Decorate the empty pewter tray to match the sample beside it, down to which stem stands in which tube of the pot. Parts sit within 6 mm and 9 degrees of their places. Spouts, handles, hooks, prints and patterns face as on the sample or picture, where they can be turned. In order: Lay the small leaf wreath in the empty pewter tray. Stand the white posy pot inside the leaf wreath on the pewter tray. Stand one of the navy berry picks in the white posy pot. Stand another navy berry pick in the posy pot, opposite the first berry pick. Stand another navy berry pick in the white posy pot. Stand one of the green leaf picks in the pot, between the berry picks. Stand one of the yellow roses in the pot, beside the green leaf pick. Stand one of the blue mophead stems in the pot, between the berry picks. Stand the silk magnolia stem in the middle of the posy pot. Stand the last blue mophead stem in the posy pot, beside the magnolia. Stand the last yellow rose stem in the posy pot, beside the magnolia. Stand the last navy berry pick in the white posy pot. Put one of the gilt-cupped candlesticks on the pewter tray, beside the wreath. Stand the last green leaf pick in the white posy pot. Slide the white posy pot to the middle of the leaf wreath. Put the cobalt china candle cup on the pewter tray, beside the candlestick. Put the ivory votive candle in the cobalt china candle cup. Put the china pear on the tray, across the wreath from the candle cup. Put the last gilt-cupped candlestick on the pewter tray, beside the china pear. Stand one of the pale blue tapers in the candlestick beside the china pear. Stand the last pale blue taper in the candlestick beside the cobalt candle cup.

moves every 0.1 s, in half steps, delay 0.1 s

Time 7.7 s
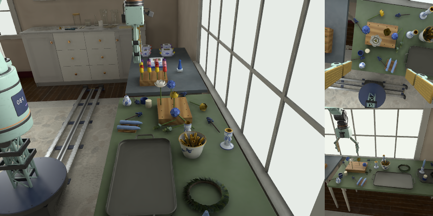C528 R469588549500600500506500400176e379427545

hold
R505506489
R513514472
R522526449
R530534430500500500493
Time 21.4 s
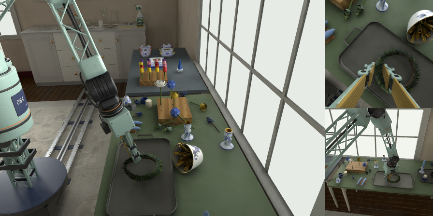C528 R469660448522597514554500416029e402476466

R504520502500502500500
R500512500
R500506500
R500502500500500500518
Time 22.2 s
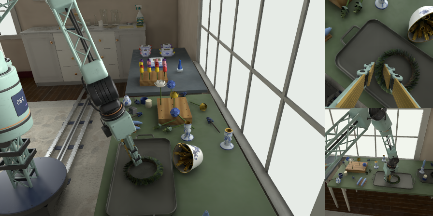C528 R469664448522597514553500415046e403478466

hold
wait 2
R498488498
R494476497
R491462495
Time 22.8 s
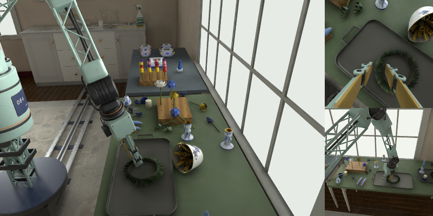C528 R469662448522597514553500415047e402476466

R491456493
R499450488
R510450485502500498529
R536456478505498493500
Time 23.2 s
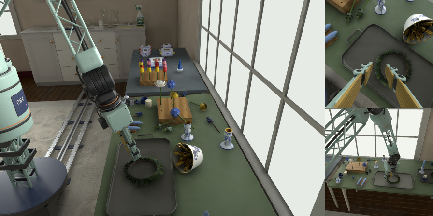C528 R468652446523596514553500415047e397469467

R559458471511496487540
R583466465518496478540
R596478463521496471540
R606488460522498465540
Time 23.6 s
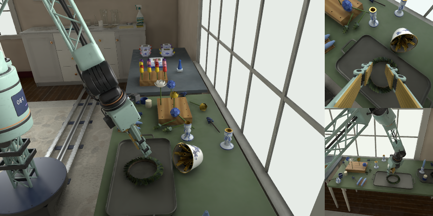C528 R484644439533591524555502417047e396474460

R609494464520498464540
R599498469518498466540
R588502478515500470540
R569512488510502479540
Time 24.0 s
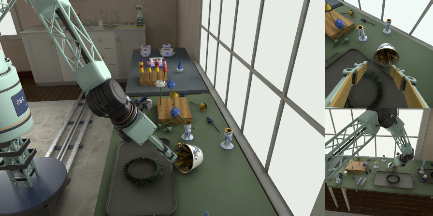C528 R504644433549580536558502418100e399489451

R550516498504502485540
R528516503501502492532
R512510503
hold
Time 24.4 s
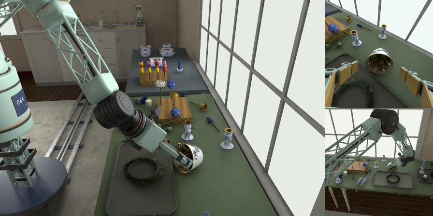C528 R511646433553576537557501418147e402495450

hold
hold
hold
R509508505
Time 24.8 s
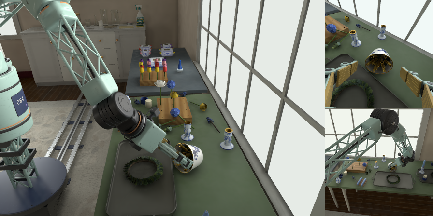C528 R511647433554576537557500418147e402495450

R515516510500500498500
R522526514
R522528514
R520528514
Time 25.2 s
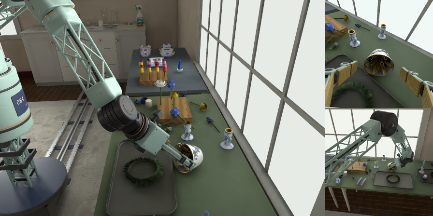C528 R515651435554576537557500418147e405500451

R515526512
R513518509
R513514507
R509512505
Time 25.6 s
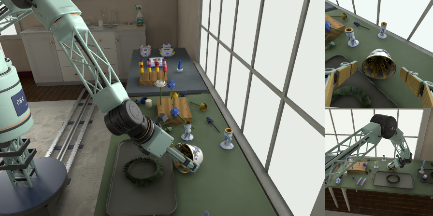C528 R518655438554576537557500418147e407504452

R504510504
R502504502
hold
hold
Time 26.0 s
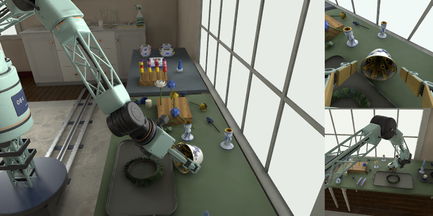C528 R519657438554576537557499418147e408505452

R500500500500500500462
hold
hold
hold
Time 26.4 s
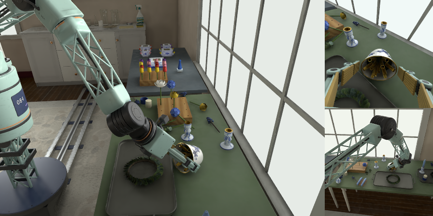C528 R519657438554576537557499418119e408505452

hold
hold
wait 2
R500490500
R500478500
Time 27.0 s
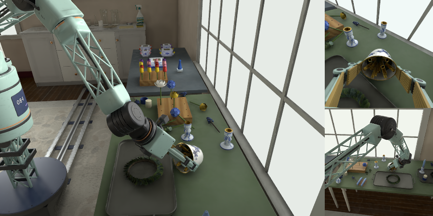C528 R518657438554576537557500418116e408505452

R498466500
R496462500500500502500
R488454499495500513500
R478452498491502523500
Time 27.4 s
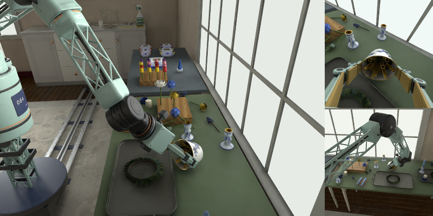C528 R518650438553577536556500417116e406498454

R470456499485504532500
R468466498482504534500
R467472496482502536500
R465476496482502536500
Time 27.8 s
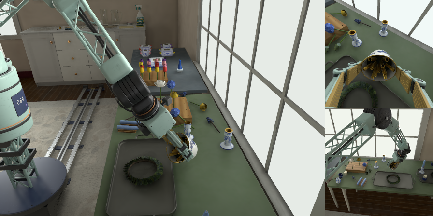C528 R512642438537589527554503416117e406487463

R463480494480504536500
R459482497480504534500
R457486495480504534500
R459490495480504534500
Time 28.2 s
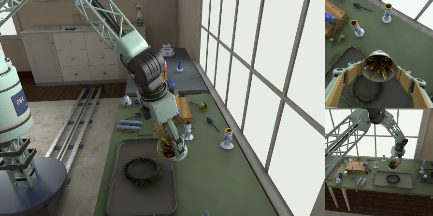C528 R503638437515598514551505414116e409484471

R459490495478504535500
R457494495478504535500
R455496495478504535500
R457500495480506534500
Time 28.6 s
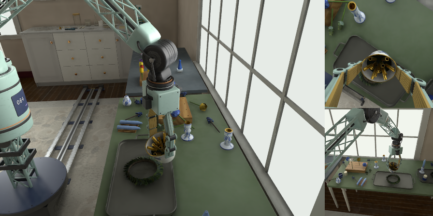C528 R495637436492600500547504412116e414486479

R457504497478506535500
R457506497478504535500
R456512499478502535500
R457516497480502533500
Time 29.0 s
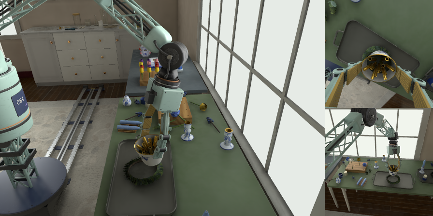C528 R486638435469594486543501410116e421495485

R466524498485502524500
R475526497490502515500
R486522500
R496512500498500502500
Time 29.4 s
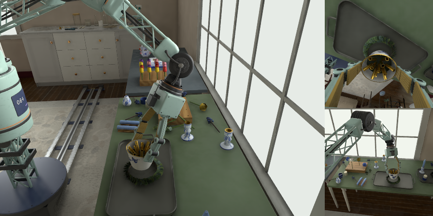C528 R479643435455587478542499409116e425504487

hold
hold
hold
R500502502503500492500
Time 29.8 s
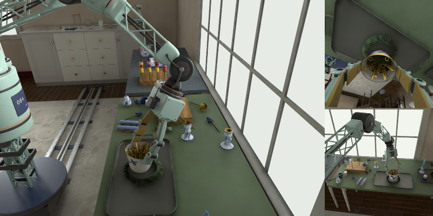C528 R479644435455586478542499409116e426504487

R500508502504502485500
R500508500508502481500
R502510500508500483500
R500516500507500489500
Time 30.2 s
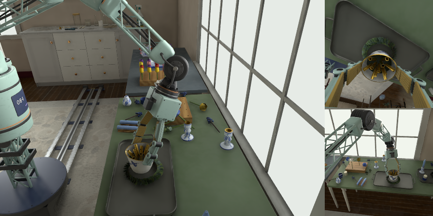C528 R479646435463591481541498409116e422497485

R502524500
R500524500
R500520500
R500512500
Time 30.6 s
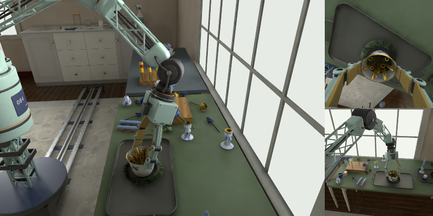C528 R479651435466593483541499409116e422499484

R500508500500500498518
R500504500
hold
hold
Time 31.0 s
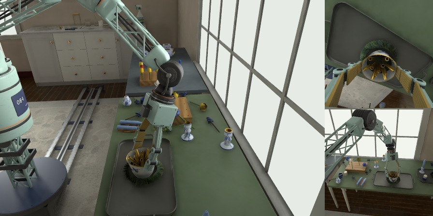C528 R479652435467593483541498409124e422499483

hold
hold
hold
hold
R504490504
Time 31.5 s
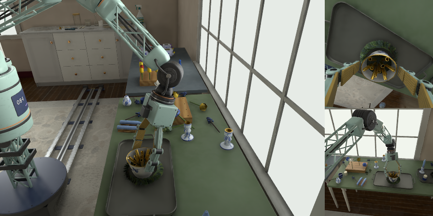C528 R479652435467593483541498409135e422499483

R507478505
R513464507
R513458507
R507458509500500502500
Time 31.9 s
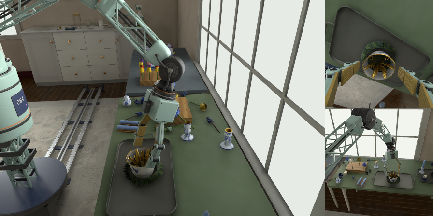C528 R482646436467593483541498409135e422496485

R497462512500500504500
R476470519499500506500
R454472523499502508500
R439472529500502504500
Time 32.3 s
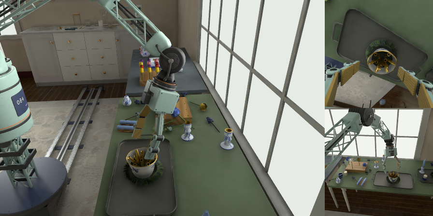C528 R477639440464592482541498409135e420489488

R435474530502500498500
R440478525502500496500
R456482517502500496500
R477492509
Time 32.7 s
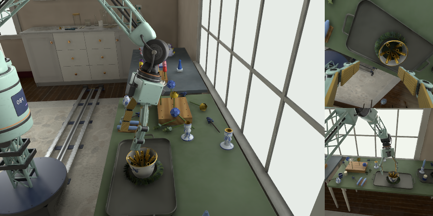C528 R465635445468593482541497409135e413475490

hold
hold
hold
B500501500
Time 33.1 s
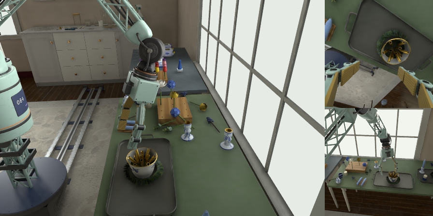C528 R464634445467593483541498409135e412474490

B500509500
B500523500
B500538500
B500547500
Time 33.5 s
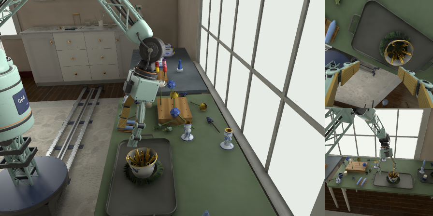C528 R464634453467593484541499409135e412474498

B500547500
B500540500
B500526500
hold
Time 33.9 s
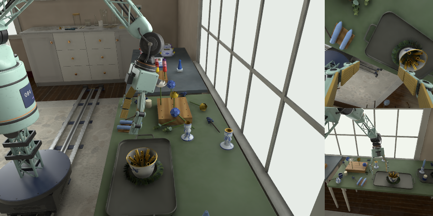C528 R463634471467593482541497409135e411474515

hold
hold
hold
hold
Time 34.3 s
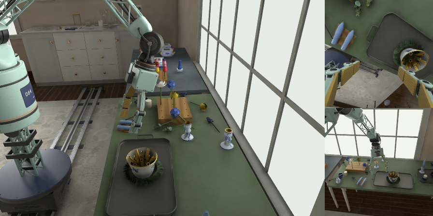C528 R463634470467593483541498409135e411474515

hold
R498504522500498500500
R497510547500496498482
R494514575497488494500
R492516593495480491460
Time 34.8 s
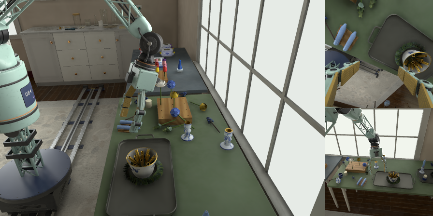C528 R462635476468593482543497410135e411472521

R490520608494474487460
R489522612494472487460
R487522612495472489460
R489522614495472489460
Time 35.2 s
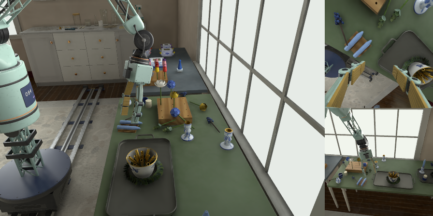C528 R460640499481594472559488420086e410463539

R491524614495472489460
R491524612493472489460
R490526610493474491465
R490526608493478493500
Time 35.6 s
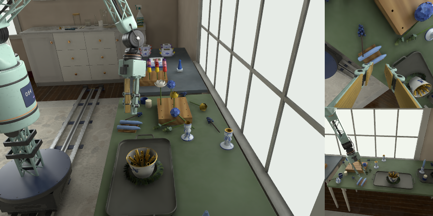C528 R458645522496593463573478435028e411460559

R492528593498486496500
R493528577500494500500
R496528551
R499528530
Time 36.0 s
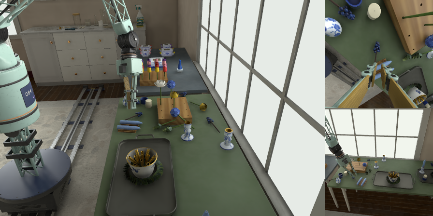C528 R456651541502592460577473443015e413464573

R501522510
R500512500
hold
hold
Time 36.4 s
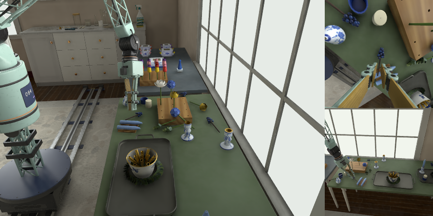C528 R456654543501592460577474442015e415466574

hold
R504512496
R507522491
R507532489
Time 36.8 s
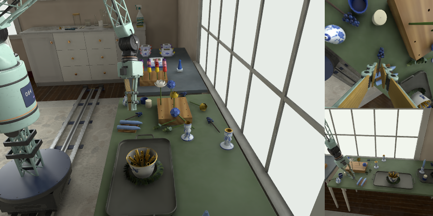C528 R457656543501592461577474442015e416468573

R505532489
R503530492
R503524494
R502516496
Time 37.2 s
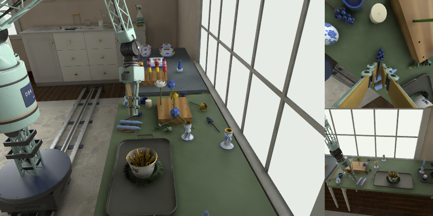C528 R458662540501592461577475442015e419473572

R502510496
R500504498
R500502500502500498500
R500500500
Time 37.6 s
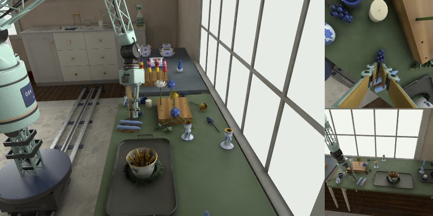C528 R458664540501592461577475442015e420474571

R500498500500500500485
hold
hold
hold
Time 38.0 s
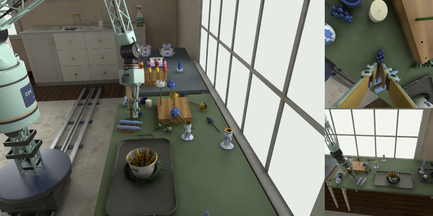C528 R458664540501592461577474442012e420474571

hold
hold
hold
hold
R500488498
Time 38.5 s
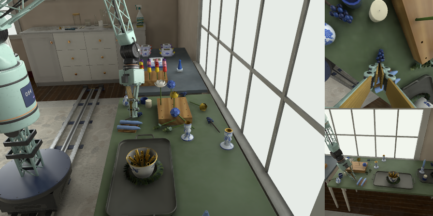C528 R458664540501592461577474442004e420474571

R502474498
R503456490500502498500
R505446477500506496500
R511440454501512492500
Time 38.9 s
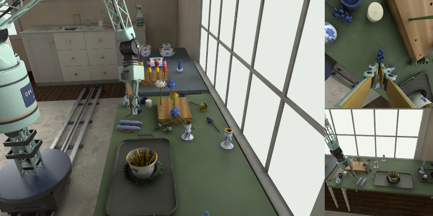C528 R459656538503592461576473441004e416467569

R519438435501520488500
R522448427500526482500
R522458427500530478500
R522466429497532476500
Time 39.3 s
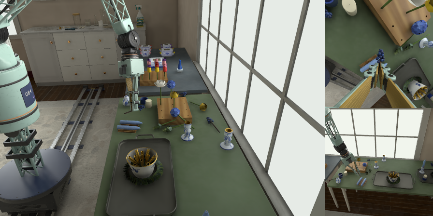C528 R463645524507592462561466428004e410459558

R522470429498532478500
R522472429498532478500
R522472427499532476500
R522476429499530476500
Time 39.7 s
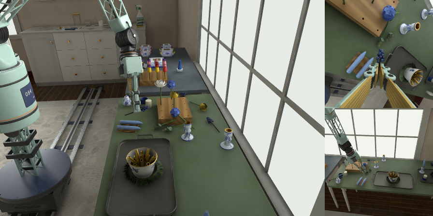C528 R467639509512591460536458416004e407456549

R522478427499530476500
R522480425499530476500
R522480425499530476500
R524482425501530476500
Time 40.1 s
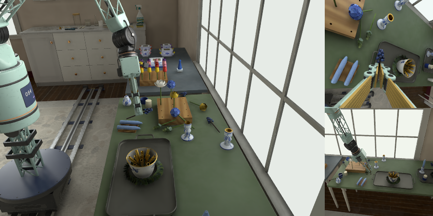C528 R472635493517589457509456411004e404455540

R524484425501530476500
R524484425501530476500
R524484425501530476500
R524484425501530476500
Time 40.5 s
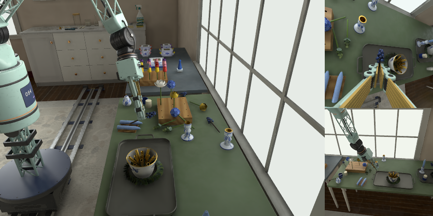C528 R477631477522587455481458411004e402455531

R523486423501530474500
R523486423501530474500
R523486423501530474500
R521486423503528473500
